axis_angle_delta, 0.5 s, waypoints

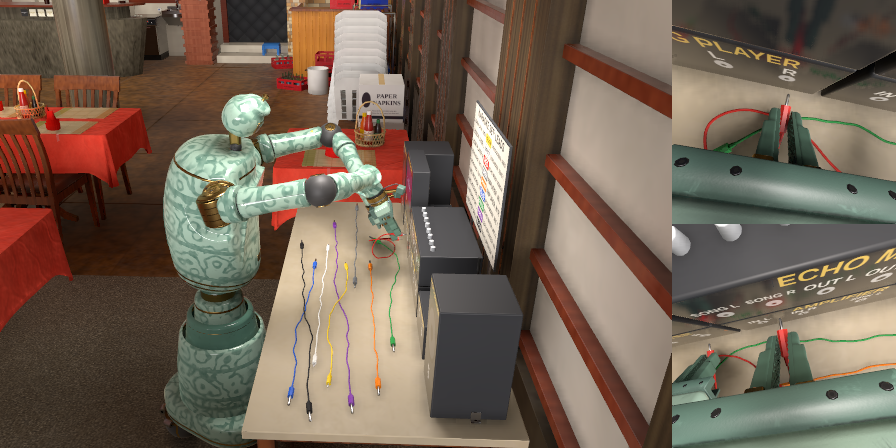R 629 -32 160, 50 -1 -87, 0 -100 1, 11. L 629 118 67, 50 0 -87, 0 -100 0, 11. Base. Camera 512 -1773 1013, -4 90 -43, 100 5 0

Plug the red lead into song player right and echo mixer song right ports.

right position: 1.6 0.2 0.2; rotation: 0.39 -0.71 0.59 0.1; gripper: 0.0
left position: 1.7 0.5 0.0; rotation: -0.38 -0.30 0.87 0.8; gripper: 0.0
base: 0.0 0.0 0.0
